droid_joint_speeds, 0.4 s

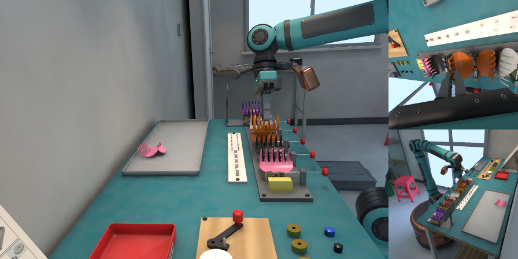R joints 41 -22 122 21 88 158, 371 -161 134, 15 34 -93, -33 -87 -37, 9. Camera 826 580 365, -29 -91 -29, -95 32 -5

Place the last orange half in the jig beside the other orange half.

[0.00, -0.02, 0.03, 0.02, -0.02, 0.03, 1.00]
